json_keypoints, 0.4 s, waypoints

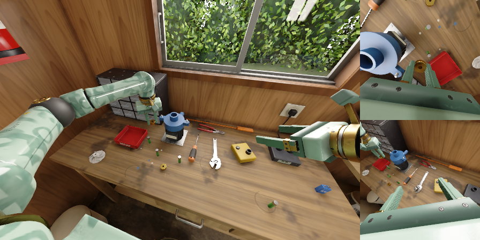R 436 -167 313, 58 52 -63, 67 -74 1, 91. L 528 297 163, 0 0 -100, -57 82 0, 27. Base. Head 17 41. Camera 129 25 576, 72 22 -66, 29 -96 0
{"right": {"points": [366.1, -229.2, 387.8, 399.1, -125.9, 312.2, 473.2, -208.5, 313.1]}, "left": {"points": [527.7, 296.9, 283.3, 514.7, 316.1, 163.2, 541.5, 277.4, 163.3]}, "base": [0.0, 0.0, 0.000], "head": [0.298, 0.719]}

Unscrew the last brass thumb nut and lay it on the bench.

{"left": {"points": [494.5, 306.7, 257.6, 498.4, 324.6, 137.6, 490.0, 288.3, 137.7]}, "base": [0.0, 0.1, 0.000]}
